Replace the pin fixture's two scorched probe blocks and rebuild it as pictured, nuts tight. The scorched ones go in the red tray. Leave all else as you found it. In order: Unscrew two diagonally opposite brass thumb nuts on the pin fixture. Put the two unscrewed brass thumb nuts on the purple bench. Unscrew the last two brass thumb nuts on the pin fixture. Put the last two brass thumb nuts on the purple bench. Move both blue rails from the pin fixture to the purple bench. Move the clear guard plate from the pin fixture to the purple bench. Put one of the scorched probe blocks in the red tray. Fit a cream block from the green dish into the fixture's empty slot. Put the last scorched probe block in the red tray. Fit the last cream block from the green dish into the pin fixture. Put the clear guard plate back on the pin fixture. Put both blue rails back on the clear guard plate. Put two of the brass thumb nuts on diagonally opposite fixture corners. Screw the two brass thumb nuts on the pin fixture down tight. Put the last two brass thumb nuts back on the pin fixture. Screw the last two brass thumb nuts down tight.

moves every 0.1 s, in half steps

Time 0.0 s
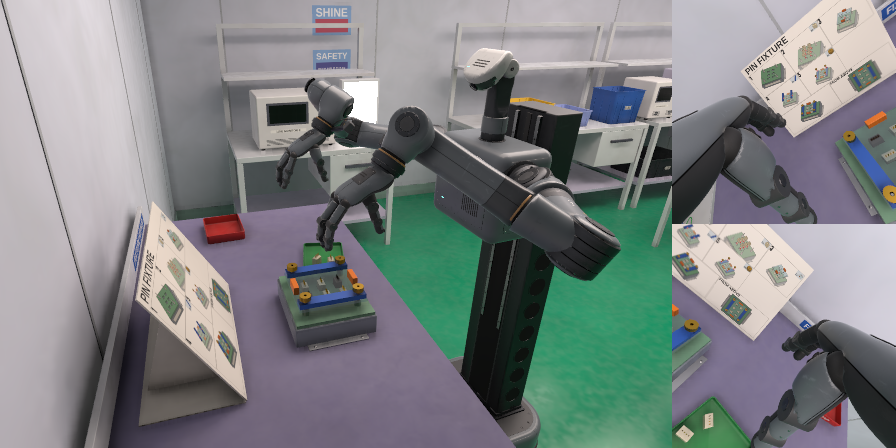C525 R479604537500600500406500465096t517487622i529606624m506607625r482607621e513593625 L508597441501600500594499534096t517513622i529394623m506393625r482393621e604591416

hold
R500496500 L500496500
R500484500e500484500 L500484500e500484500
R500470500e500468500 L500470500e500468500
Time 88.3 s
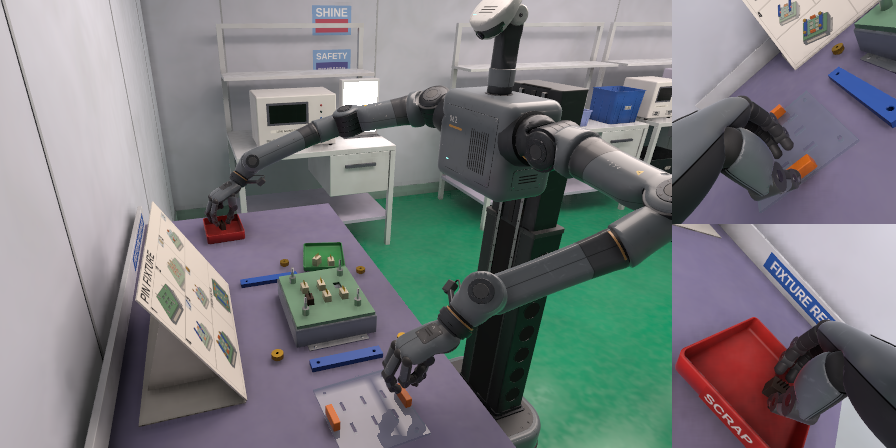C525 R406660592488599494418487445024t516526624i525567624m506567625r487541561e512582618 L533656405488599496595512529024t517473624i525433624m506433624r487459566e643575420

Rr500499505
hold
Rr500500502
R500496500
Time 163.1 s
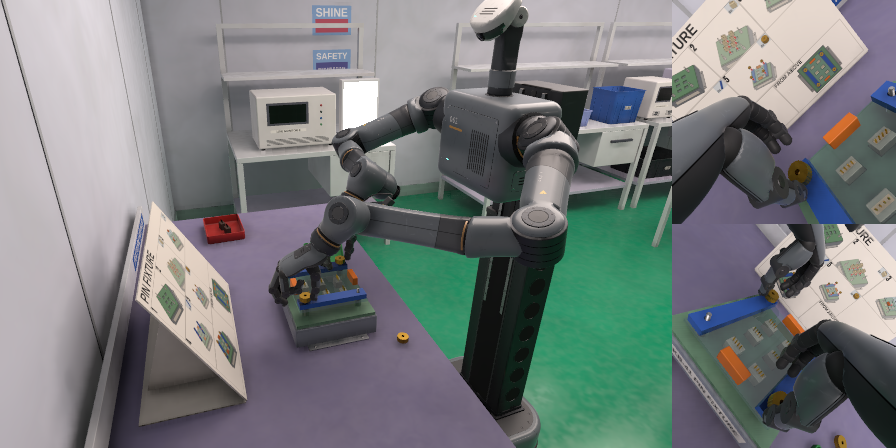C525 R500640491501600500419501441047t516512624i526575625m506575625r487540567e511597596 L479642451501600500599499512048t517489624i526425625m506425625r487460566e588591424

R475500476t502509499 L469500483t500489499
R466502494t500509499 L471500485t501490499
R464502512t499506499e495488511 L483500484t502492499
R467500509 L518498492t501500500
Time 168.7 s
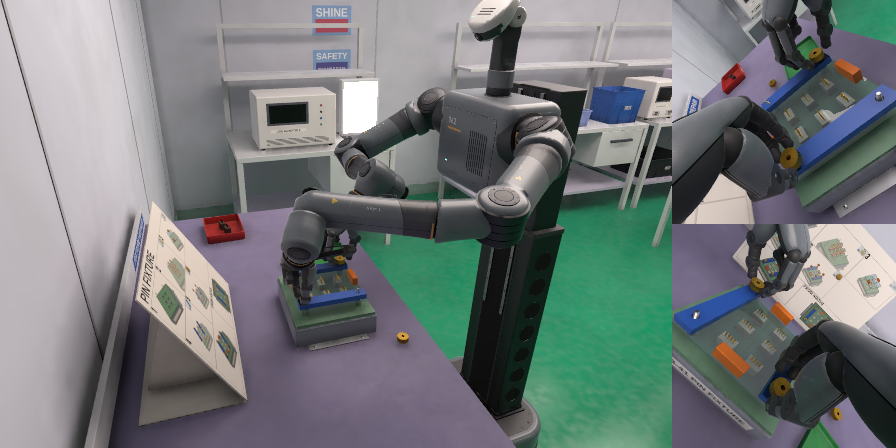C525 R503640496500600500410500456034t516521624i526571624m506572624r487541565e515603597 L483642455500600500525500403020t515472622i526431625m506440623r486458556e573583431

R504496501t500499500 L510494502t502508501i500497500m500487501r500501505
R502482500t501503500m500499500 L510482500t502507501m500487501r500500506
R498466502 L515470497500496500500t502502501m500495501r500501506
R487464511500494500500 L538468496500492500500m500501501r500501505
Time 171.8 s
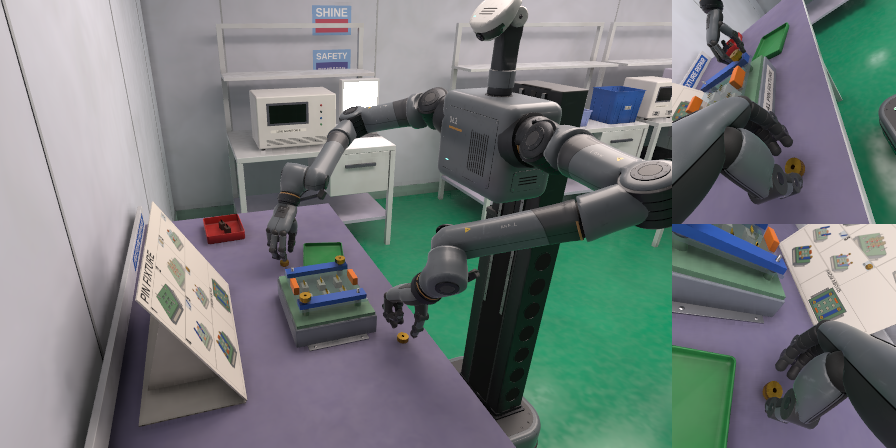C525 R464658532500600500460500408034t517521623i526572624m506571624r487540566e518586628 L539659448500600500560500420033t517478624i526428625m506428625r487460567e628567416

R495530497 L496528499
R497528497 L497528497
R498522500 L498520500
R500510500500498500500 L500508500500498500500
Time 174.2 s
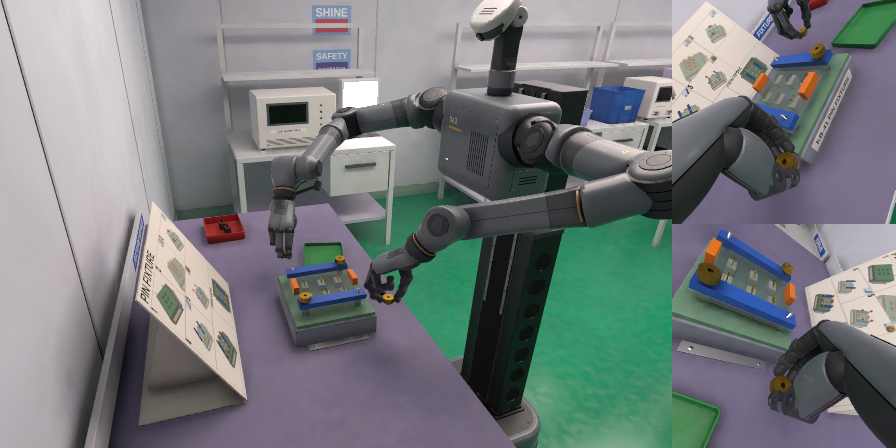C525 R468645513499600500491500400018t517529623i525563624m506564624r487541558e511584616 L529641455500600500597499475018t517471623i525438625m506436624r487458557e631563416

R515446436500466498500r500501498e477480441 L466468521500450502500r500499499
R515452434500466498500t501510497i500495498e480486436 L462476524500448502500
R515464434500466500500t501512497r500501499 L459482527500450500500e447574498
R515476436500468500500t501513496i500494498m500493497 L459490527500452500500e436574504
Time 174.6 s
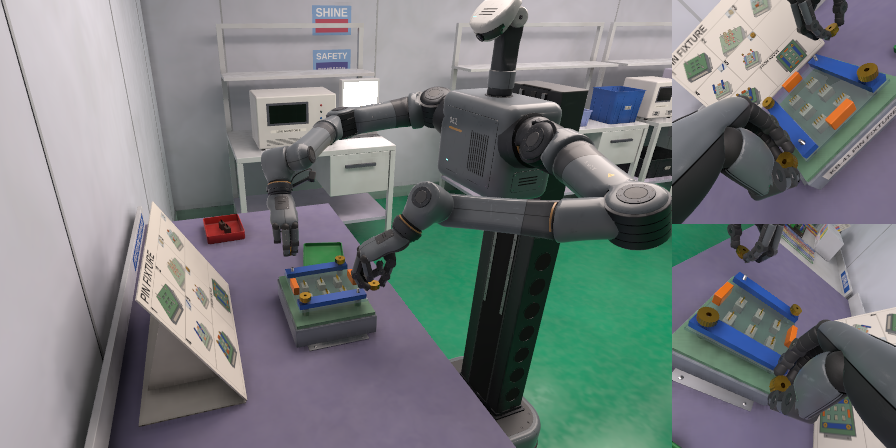C525 R471636498500600500518500402018t517529623i525563624m506564624r486542556e506580602 L520636460500600500599500514018t517471623i525438625m506436624r486457556e623576416

R514490438500472500500t501514496i499493498 L461498526500456502500
R514500446500478500500t501515496m500492497 L468504523500466502500
R511504461500484500500 L478506517500476500500
R507506479500492500500 L487504513500486500500
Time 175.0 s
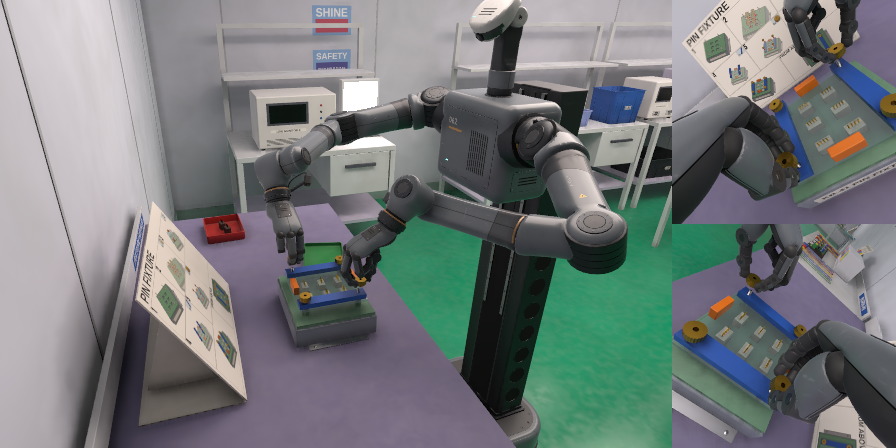C525 R474636488500600500533500405017t517530623i525563624m506564624r486543556e506581588 L514637465500600500593500537018t517471623i525438625m506436624r486457556e611589418

R502502492 Lt501491498i500506498m500505498
R500498500500500502500
hold
Lt502490497
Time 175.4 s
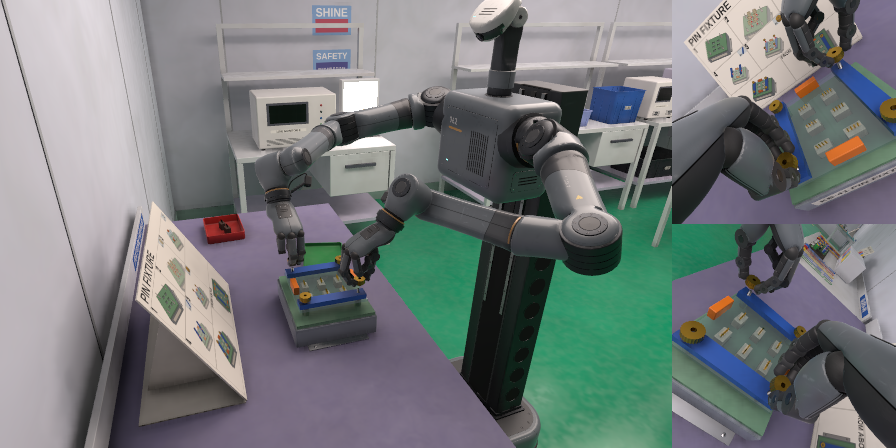C525 R474636488499600500533500406017t517530623i525563624m506564624r486543556e506581587 L514637465500600500593500537018t517472623i525438624m506437624r486457556e609591419

hold
R500502500 L500502500
R498510500498500502500 L497508497502500498500
R496518499495500503500 L495516493
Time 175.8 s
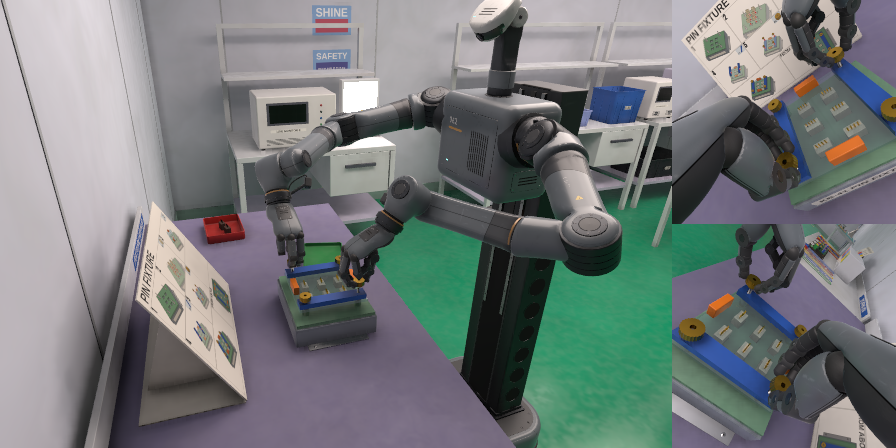C525 R473638487499600499533500406017t517530623i525563624m506564624r486543556e506582587 L513639465500600501593499537018t517472623i525438624m506437624r486457556e609591419

R498520500 L497518493502500500500
R500518500498506500500 L498516498502506500500
R500512500500536500500 L500510500500536500500
R500506502502568502500 L502504500500568500500
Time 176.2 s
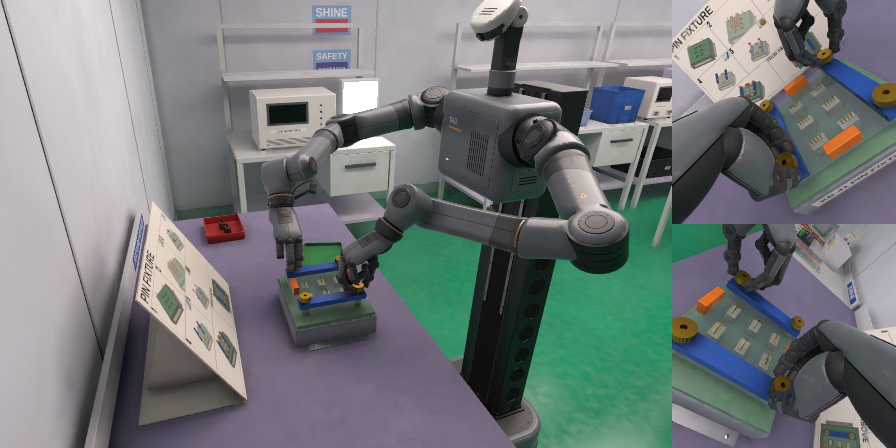C525 R473640488498600499515499401017t517529623i525563624m506563624r486543556e506583590 L513641464501600501598499519018t518472623i525438624m506437624r486457556e612590418

R502508500500582502500e508524547 L502504500500582498500t500488497
R502508500498586500500e520558531 L502504500500586498500t500487497i499507498m500505498
R502506500498588500500e522560513 L502506500500586498500t500486497i499508498m500506498e490434490
R502506500500586502500 L500506498500584498500
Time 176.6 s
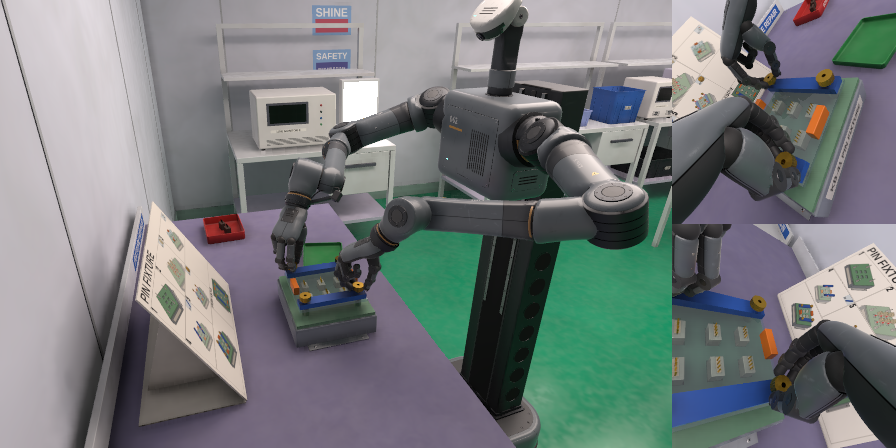C525 R473640487498600500452499412017t516530623i525563624m506564624r486543556e509591596 L513641464502600500590499456017t518471623i525439624m506437624r486457556e614576415

R502506500500584502500 L501504496500582498500
R502504498500584502500t504514496 L501504496500584498500t500485496
R502504498502588502500 L501504496500588498500
R502504498502594500500 L500504498500594498500
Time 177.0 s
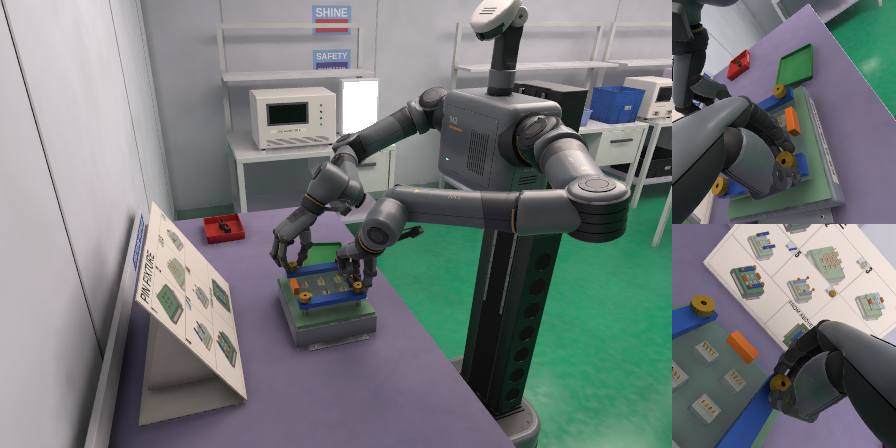C525 R473640487498600501409498459017t518531623i525564624m506565625r486543556e512599589 L514641464501600499545499411017t518471623i525439625m506436624r486457556e605574416

R502502498500600500500e512508419 L500502498500600498500
R502500498500604502500 L500502498500604498500
R502498498502606502500t501512496i499490497e526494395 L498502498498606498500
R504496499502592502500e519474408 L498498500498594498500
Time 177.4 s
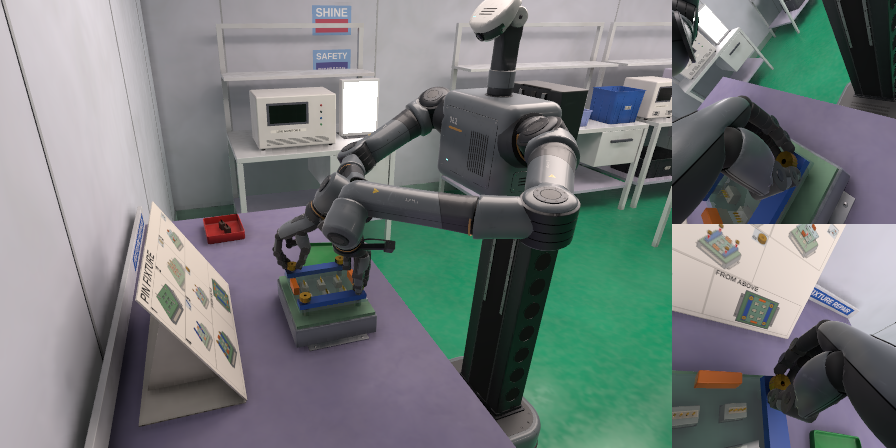C525 R473640487500600502406499534017t518531623i525565624m506565625r486543556e516600569 L514641464500600499470499404017t518471623i525438625m506436624r486457556e589580421

R504492501502554502500 L500494500498556498500
R504488501e498482483 L500492502
Re493486496
hold
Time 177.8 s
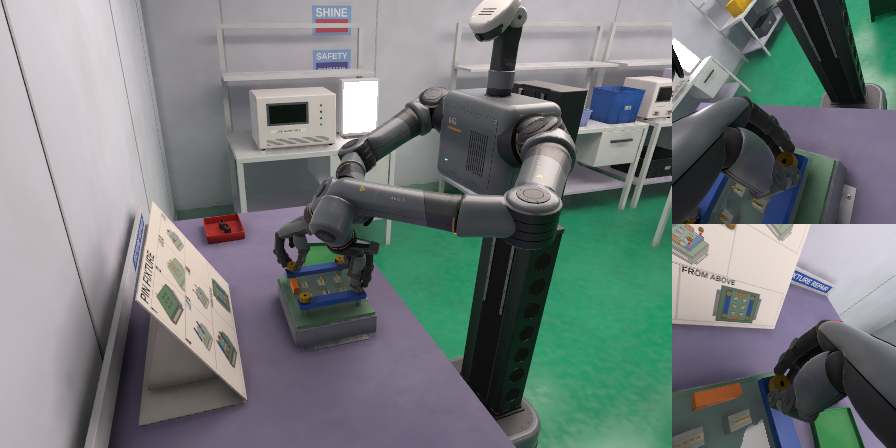C525 R473640487500600503412498548017t518531623i525565624m506564625r486543556e517596563 L514641464501600499456499410017t518471623i525438625m506436625r486457556e583580424

hold
R502494500498500500500t500511497i499491498 L500496500502498502500t499488497
R500498500494498499500t500505499i500496499m500496499 L500500500t500495499i500503499m500503499
Rt501500500i500501500m500501500 L500500500t500501500i500499500m500499500
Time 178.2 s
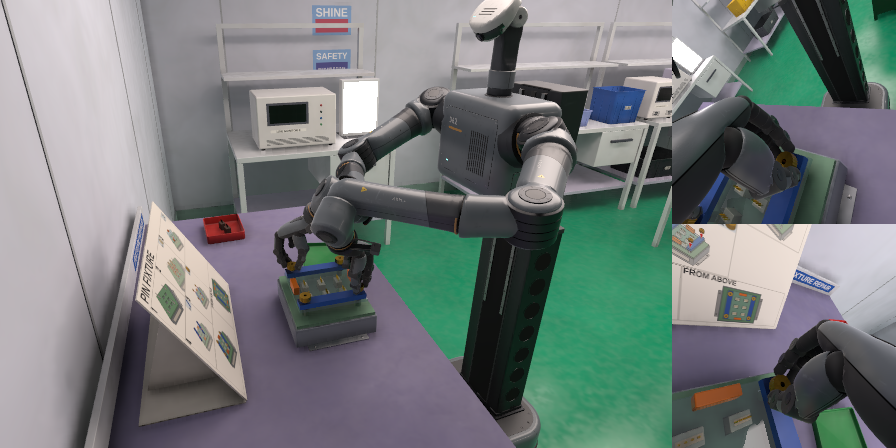C525 R473640487500600500412500547018t518530623i525565625m506564625r486543556e516596563 L514641464500600500457500410018t518471623i525438625m506436625r486457556e584581423

R502498498t500499500i500502500 L500500500500500500500t500501500
Rt500499500i500502500m500502500 Lt500501500i500498500m500498500
R500500498500494500500t500498500i500502500m500502500 L500500500502492500500t500502500i500498500m500498500
R500500500500466500500t500496500i500504500m500504500 L500500502500458500500t500504500i500496500m500496500
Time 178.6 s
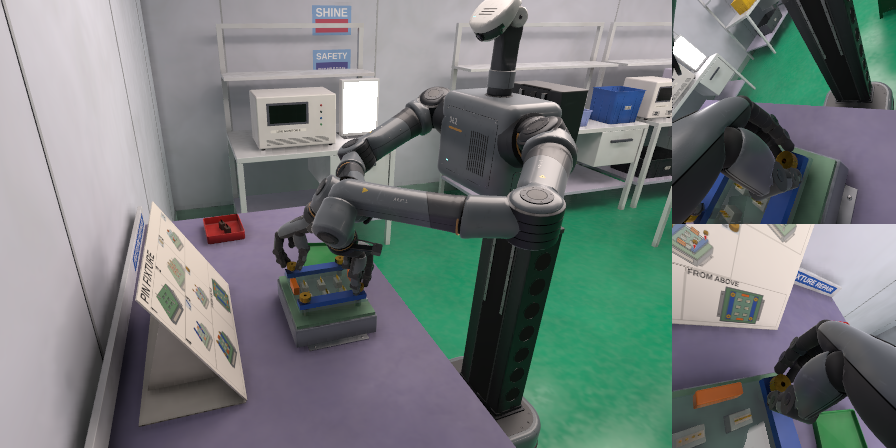C525 R473640487500600500409500542023t518528623i525568625m506568625r486543556e516596564 L513641464500600500464500407023t518473624i525435625m506433625r486457556e584581423

R502502500500436500500t499491500i501508500m500509499r500498504 L502500502500420500500t500510500i501488500m500491500r500502504
R502502502500422500500t499492500m500509499r500499505e474492578 L502500502500402502500t499508500r500501505e583476468
R503500503500418498500t499494500m500505500r500500507 L502500502502398502500t499505500i501493500m500495500r500501505
R503500503500420498500m500501500r500499506 L503500503502400502500i500499500r500501506
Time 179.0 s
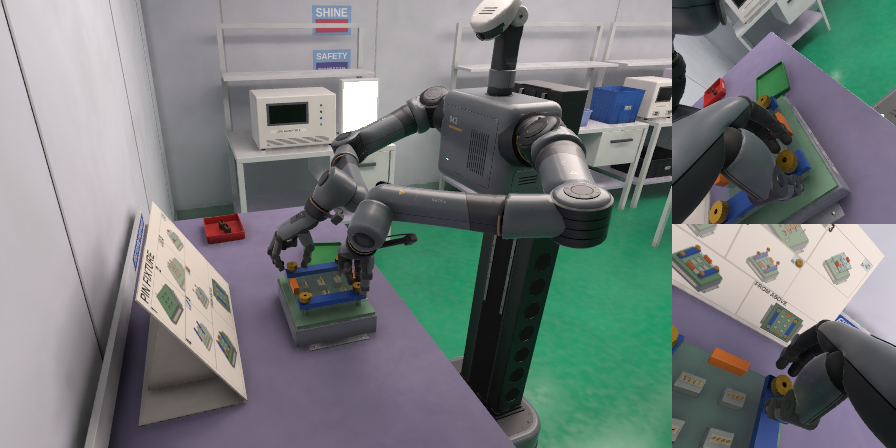C525 R474640487499600501401499484039t517520623i526575625m506576625r487542562e511595579 L513641464501600499535499406040t517481624i526424625m506425625r487459561e600577417

R502502502498426498500t500498500m500499500r500499505 L502500502500404502500r500501505
R495504505498450498500 L500500502502410502500r500501504
R490504508498480498500 L501500504502418502500r500500502
R488502506r500500501e496492509 L501500506502418502500e540544503
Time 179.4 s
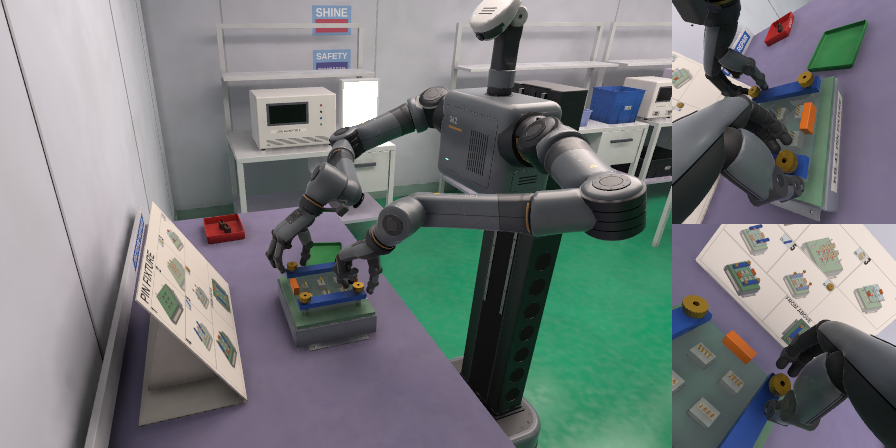C525 R473641488500600500410500455040t517519623i526575625m506576624r487540566e510594589 L513641464501600499585499448040t517482624i526425625m506425625r487460566e612572415

R493500503500500500500 L499500504502412502500e536592512
R498500502 L498500500501412504500
L494498492499444504500
L492502490
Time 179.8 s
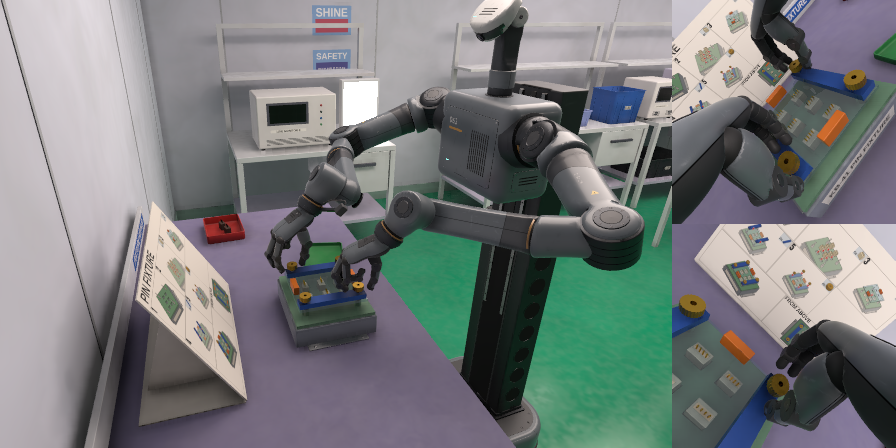C525 R472640488500600500410500455040t517519623i526575625m506576624r487540567e509593589 L513641463500600500600500495040t517482624i526425625m506425625r487460566e616587417

L494504492
hold
hold
hold
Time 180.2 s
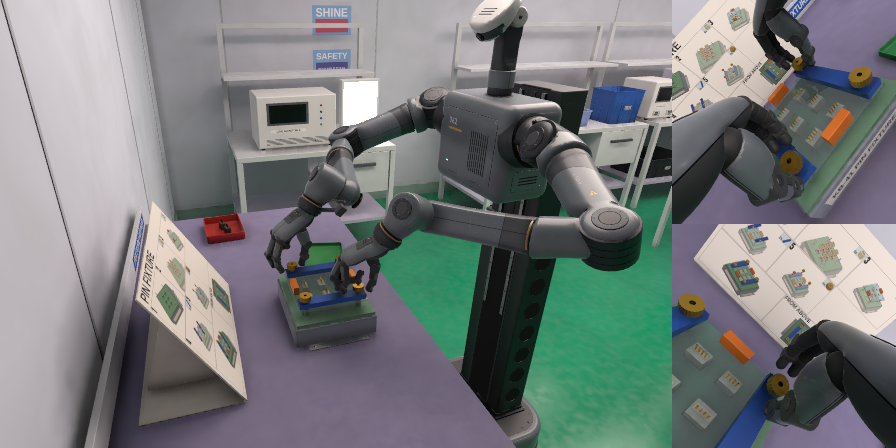C525 R472641488500600500410500456040t517519623i526575625m506576624r487540567e509593589 L512642463500600500600500495040t517482624i526425625m506425625r487460566e616588418

R490498491 L488500506
R478498481 L476500507
R484500472 L476500490
R492500465 L479500477
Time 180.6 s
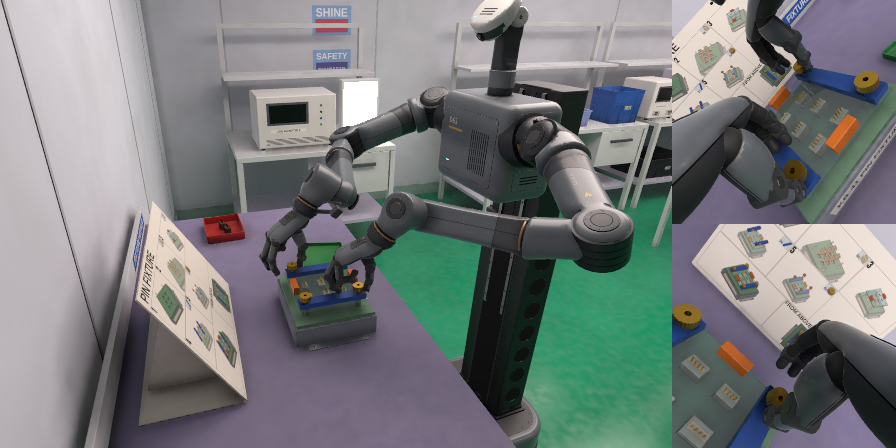C525 R470640484500600500410500456047t515511624i526575625m506576624r487540567e509592585 L509641462500600500600500494047t517488624i526425625m506425625r487460566e613589418

R484500470t502508500 L472500479t500493500
R471500481t501510500 L464500494t500491500
R465500500t500511500 L470500516t501490500
R465500521t499510499 L480498532t503490499
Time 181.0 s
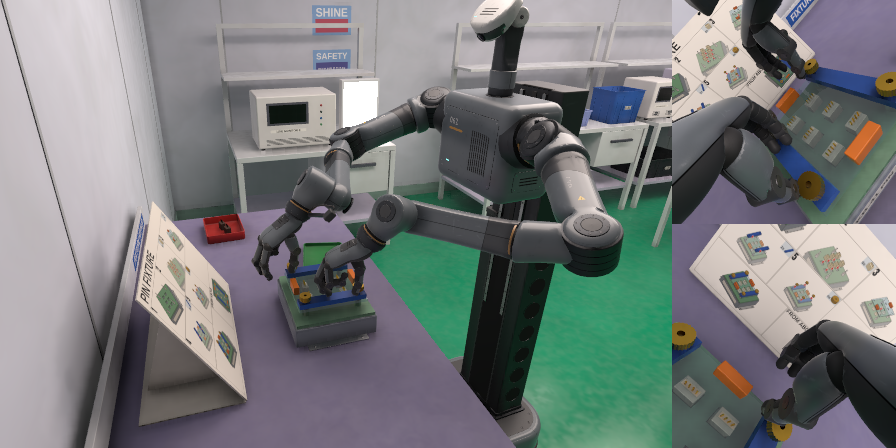C525 R465640480500600500411500455039t520520624i526575625m506576624r487540567e509592580 L503642461500600500600500495041t512482624i526425625m506425625r487460566e608591419

R475500539 L496498542t505492499
R494500546t496502499 L512498546
R514500536t496497500e497498538 L528500531t506502501
R529500519t497495501 L534502506t504505501
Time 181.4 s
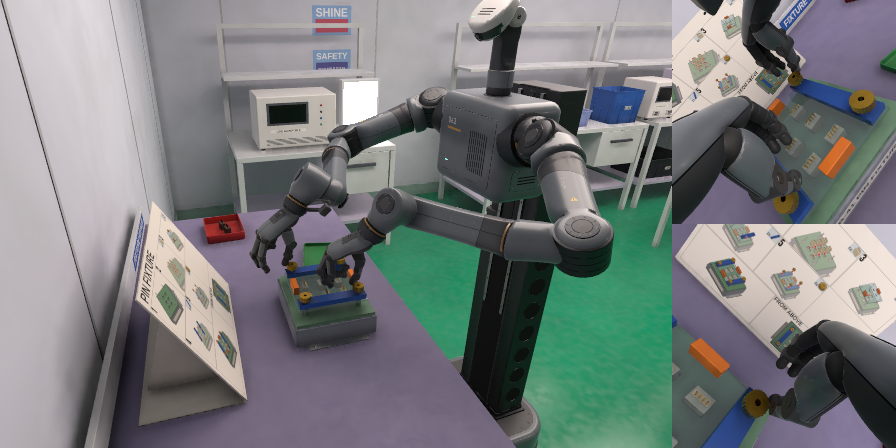C525 R464641489500600500410500456034t516525623i526575625m506576624r487540567e509592587 L505641468500600500600500494034t519475623i526425625m506425625r487460566e607593420

R532498493t499494501 L529500480t500505501
R528500476t500495501 L518502465t498506501
R521500462t503495501 L502502457t494507501
R510500455t507498501 L488502454t492507500
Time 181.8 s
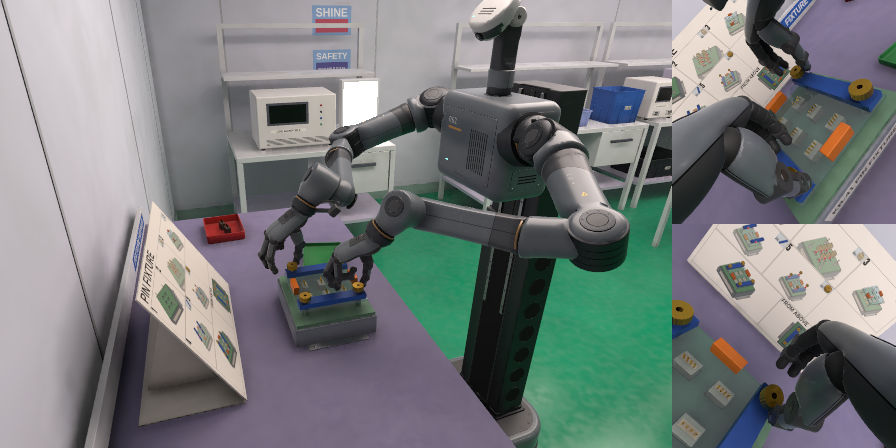C525 R469640486500600500410500456046t510512624i526575625m506576624r487540567e509592586 L508641465500600500600500494045t525487625i526425625m506425625r487460566e612590418

R494500455t509503500 L476502460498498500500
R475502466t509508500 L466502478t490493499
R462502495t505510499 L465502508t493489499
R464500524t500504500 L475500535500502500500t496491499
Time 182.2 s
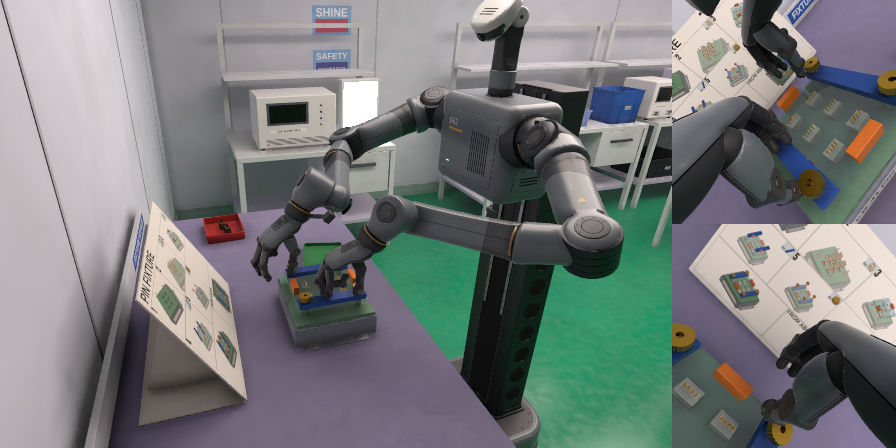C525 R464641480500600501411500455040t520519624i526575625m506576624r487540567e509591580 L503642461501600500600499496042t511484623i526425625m506425625r487460566e609591419

R480496543t498501500 L496496546t499494499
R498498547t495499500 L514496544t504496500
R514500536t493494500 L528498531t506501501
R528502521500500500500t494491501e499502524 L535502510t506507502
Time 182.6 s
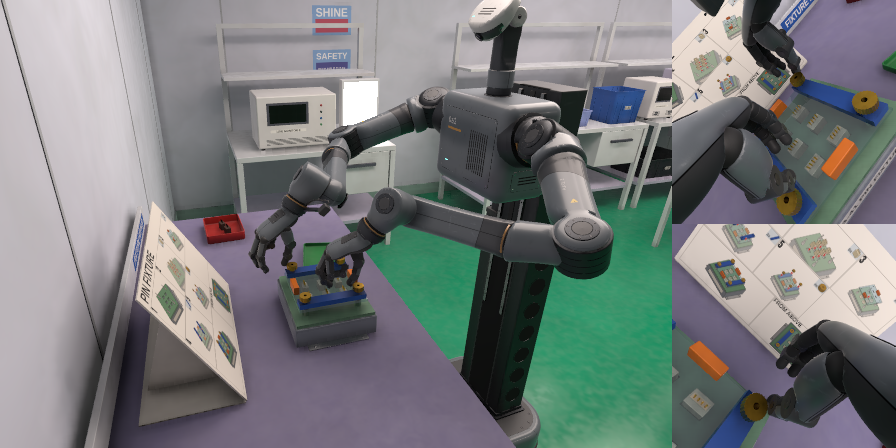C525 R463640488500600500410500456036t516522623i526575625m506576624r487540567e509592587 L505641468500600500600500494030t514471622i526425625m506425625r487460566e607593420

R535502498t497490501e499500504 L532504485t505510502
R534498477 L525504463t503513502
R523498462t501499500 L509504453t499515502
R508500455t503502500 L493504451t494516502
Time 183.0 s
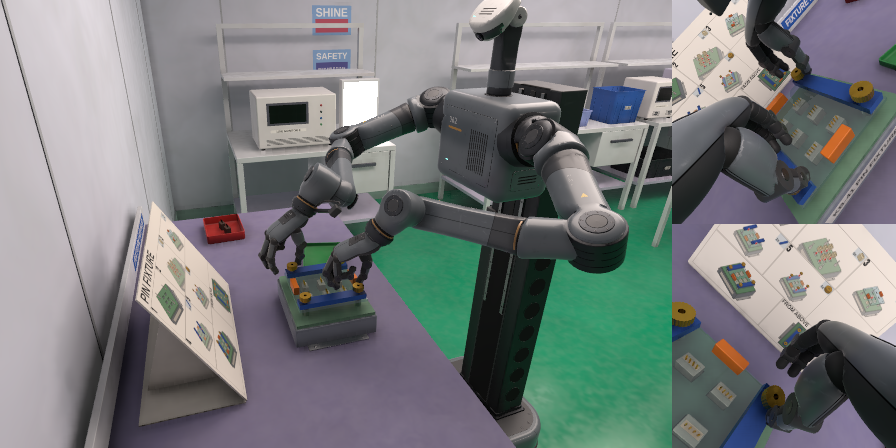C525 R469640485500600500410500456048t512511624i526575625m506576624r487540567e509592586 L508641465500600501600500494039t529480623i526425625m506425625r487460566e612590419

R490500461t505505500 L479506458t488513501
R474500471t506510500 L470506471t485504500
R463502492t504512499 L467504501t489492500
R462504522t502510499 L474502531t495491500
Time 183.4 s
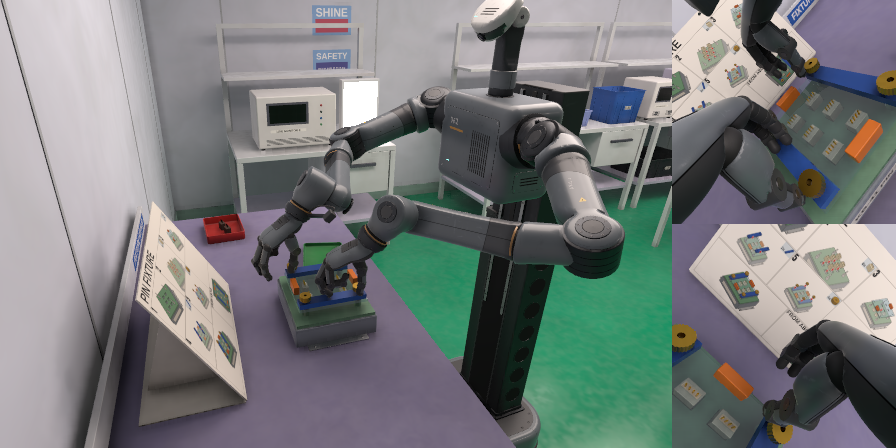C525 R465641479500600501410500455040t518519623i526575625m506576624r487540567e509591580 L503642460500600500600500495050t511491624i526425625m506425625r487460566e609591419

R478500542t500504500 L494496546t499491499
R495496548 L512496546t505489500
R512498538t496495501 L526496537t510491500
R527502525t496492501 L535500525t512498501
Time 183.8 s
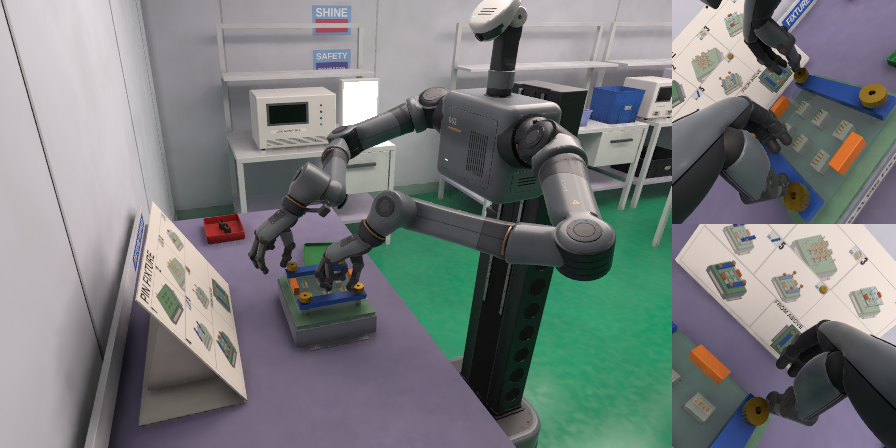C525 R463640487500600500410500456032t518527623i526575625m506576624r487540567e509592587 L504642466500600500600500494027t507469620i526425625m506425625r487460566e607593420

R536502506t497489501e499498506 L534500504t513508503
R542500487t498488501e500500492 L532502477t510514503
R538498488t500491501 L536502467t507519504e538472488
R534498495 L541504466t502523504e540470489
